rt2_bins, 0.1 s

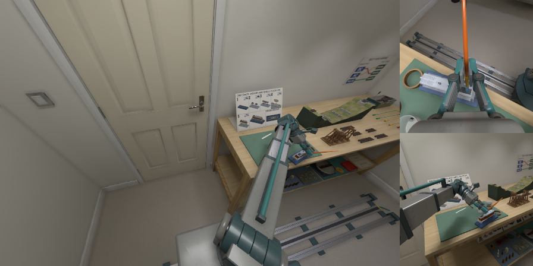R 347 -602 124, -72 -42 -55, -50 86 0, 6. Base. Camera 34 150 756, 69 -18 -70, -25 -97 0

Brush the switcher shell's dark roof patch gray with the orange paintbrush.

0 129 123 128 128 130 129 255 128 128 128
